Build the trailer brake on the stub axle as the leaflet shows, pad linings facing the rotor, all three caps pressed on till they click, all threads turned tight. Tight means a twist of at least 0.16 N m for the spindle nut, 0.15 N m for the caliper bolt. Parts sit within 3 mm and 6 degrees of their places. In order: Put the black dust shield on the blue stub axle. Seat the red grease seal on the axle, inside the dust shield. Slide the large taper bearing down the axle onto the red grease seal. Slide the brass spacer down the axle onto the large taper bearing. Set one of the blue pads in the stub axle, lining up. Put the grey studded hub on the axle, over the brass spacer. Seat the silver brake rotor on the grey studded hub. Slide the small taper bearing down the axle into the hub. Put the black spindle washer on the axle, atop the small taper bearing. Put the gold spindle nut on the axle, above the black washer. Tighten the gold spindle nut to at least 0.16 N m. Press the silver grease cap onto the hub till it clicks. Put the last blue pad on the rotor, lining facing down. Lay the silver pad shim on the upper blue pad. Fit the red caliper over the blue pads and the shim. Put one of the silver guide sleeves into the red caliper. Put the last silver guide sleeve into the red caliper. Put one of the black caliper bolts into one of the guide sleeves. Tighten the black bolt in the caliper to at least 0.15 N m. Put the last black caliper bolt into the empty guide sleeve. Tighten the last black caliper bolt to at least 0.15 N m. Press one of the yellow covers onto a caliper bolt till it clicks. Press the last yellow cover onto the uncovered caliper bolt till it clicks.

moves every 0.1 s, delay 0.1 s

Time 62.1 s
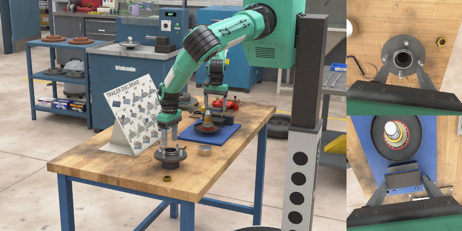C518 R552683831500600501410499543084e573595914 L495681712499600501444500417062e520569642

R502520500
R501520500
R501517500e499508495
R501513500e498505496
R501507500
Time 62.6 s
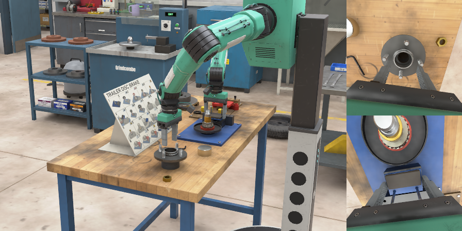C518 R552693831500600501410499543084e574600912 L495681712499600501444500417062e520569642

hold
hold
R501500500501500501515
hold
hold
hold
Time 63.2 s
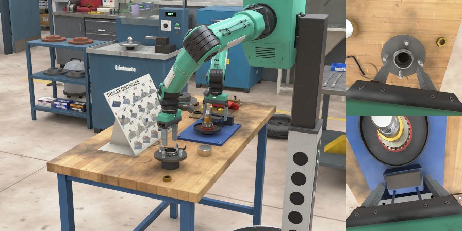C518 R552695831499600502410499543099e573601911 L495681712499600501444500417062e520569642

R502498501 L502500501
R502490501 L503507501499499500500
R501481501 L505516501499498500500
R501475501 L504519501
R501473501 L502517501
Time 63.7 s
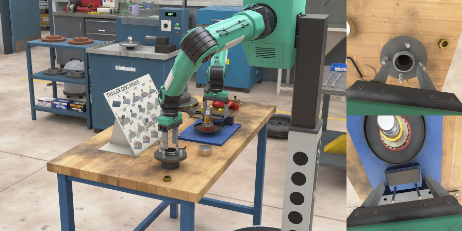C518 R552690831499600502410498543099e573599912 L496685712500600500445500416062e518571643

R500473503 L501509501
R498475508500501500500 L502502500500500500528
R492480522500502500500e509477515
R485487536500503500460 L501497500
R480493546500504500460
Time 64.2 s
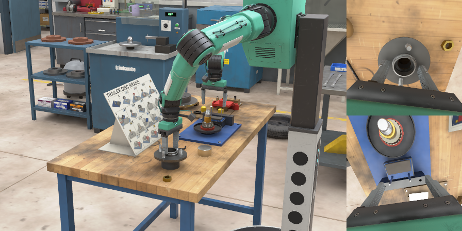C518 R549677837499600502411498545098e575591917 L496689712500600500445500416067e516573645

R479496549499504500460
R479497550500503500462
R479498551500503500500
R479499551500504500500e519485512
R479500550500504501500e515487509
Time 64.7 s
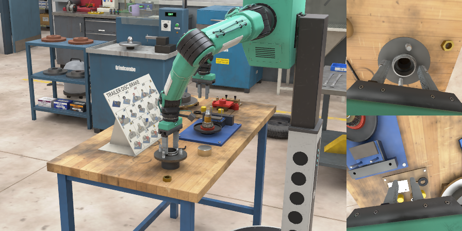C518 R538676863500600501414499550029e588581927 L496689712500600500445500416067e516573645

R479500550500504501500
R479500550500504500500
R479500550501503500500
R479500550501503501500
R479500550500504501500
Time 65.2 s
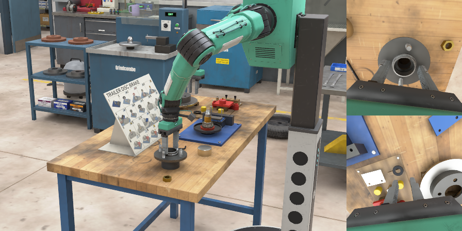C518 R527676890500600501417499556029e596576931 L496689712500600500445500416067e516573645

R479500550500504500500e497499499
R478501550500504500500e492499497
R478501549501503501500
R479504549501503501500
R480507547500504500500
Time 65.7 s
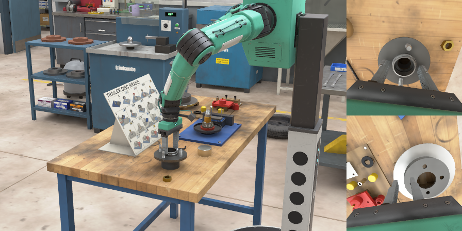C518 R515677916500600501421499561029e595576931 L496689712500600500445500416067e515572646

R483512541500504500500
R488517530
R495518516501501501500
R499516505
R501510500
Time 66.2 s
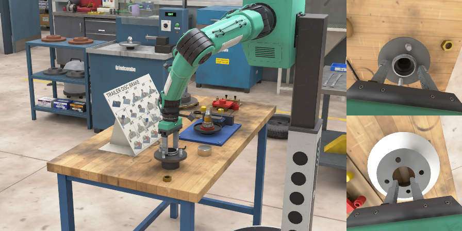C518 R508684932500600501424499565029e590582927 L496689712500600500445500416067e516572645

hold
hold
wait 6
L501495501
L502487501
L503478503
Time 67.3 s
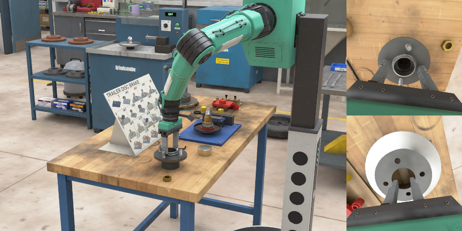C518 R508686932499600501424499565029e589584927 L496689712500600500445500416067e516572646

L507469514500499501500
L513467525
R503500502 L517470535500499500500
L518473538500498500500
L518476540
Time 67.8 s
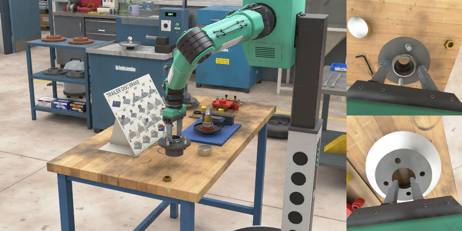C518 R509686932499600502424499565029e589584927 L501677722500600500447500415067e516571645

L519478539501499501500e476502521
L520479540501499501500e473503525
L520479540
L520479540500499500500
L520479540500498500500
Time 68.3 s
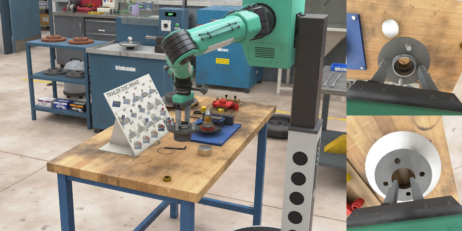C518 R508686932499600501424499565029e589584927 L511669742499600500449499414067e503574657

L520480540
L520480540501499500500e473505543
Re495499498 L520480540501499500500
L520479540
L520480540500499500500
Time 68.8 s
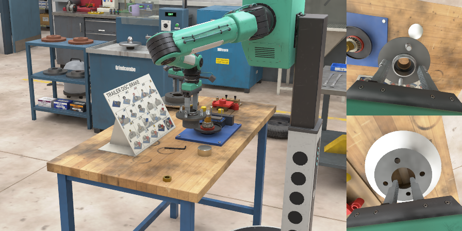C518 R508687932500600501424499565029e589583927 L520662762500600500452500412067e489579678

L520480540500498500500
L520480540
L521480539501499501500e486500552
L520480538501499501500e489498552
L520481538501499500500e493499551
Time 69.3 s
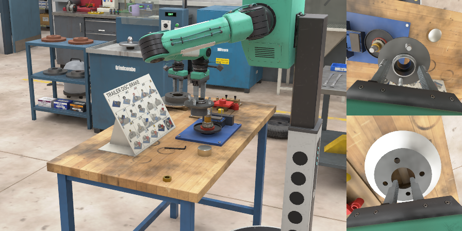C518 R508687932499600501424499565029e589583927 L530655783499600500454499411067e481583705

L520482539501499500500e496500551
L520484539501499500500e499500551
L518489536500498500500
L516496531
L510504517
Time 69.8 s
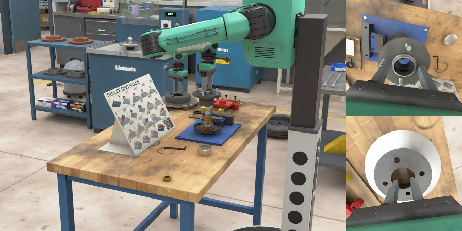C518 R508687933499600501424499565029e589583927 L540650803499600499457499410067e480585733

L505508505
L501504497
L500498496
hold
hold
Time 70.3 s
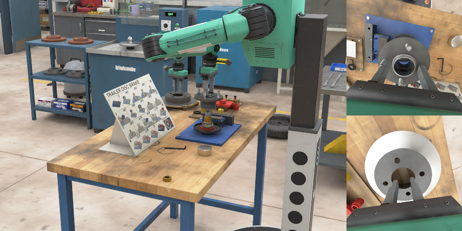C518 R508686932499600501424499565029e589583927 L541655806499600500457499410067e481589738

hold
hold
hold
hold
L501498497
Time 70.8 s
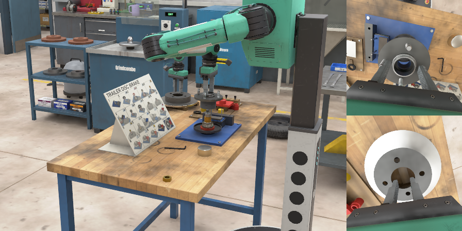C518 R508687933499600501424499565029e589583927 L541655806499600500457499410067e481589738

L501503496
L501506497
L501506498
L501509499
L502513498
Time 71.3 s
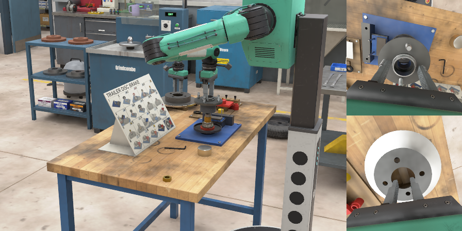C518 R508687933499600501424499565029e589583927 L541660806499600500457499410067e482591737

L502516498e501506498
L501516498
L500516498
L501516498
L501514498
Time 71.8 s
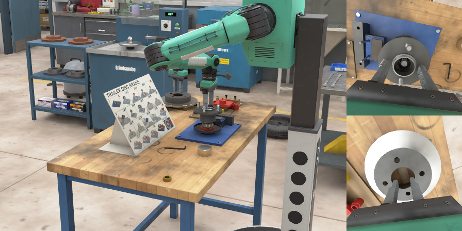C518 R508687933499600501424499565029e589583927 L541672805499600500457500410067e484597737

L501512499
L501508499
L502504498
L501501498
hold
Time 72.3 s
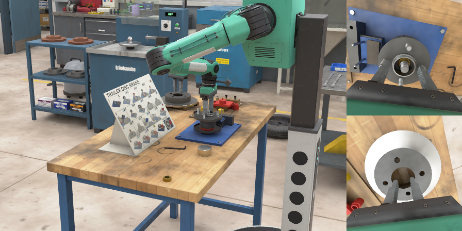C518 R509686933499600501424499565029e589583927 L541679806500600500457500410067e486602736

hold
hold
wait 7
L502501498500500501493
hold
hold
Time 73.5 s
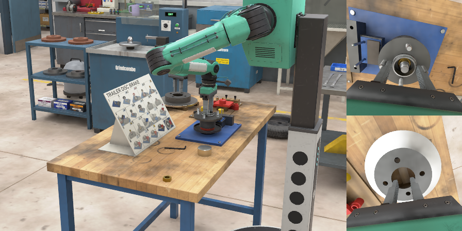C518 R509687933499600501424499565029e589583927 L542679806500600500457500410060e486602736

L500500498500500500500
R500499498 L500499498
R500505497 L500491498e497492501
R501511496 L500481498
R501514497500501499500 L496475498
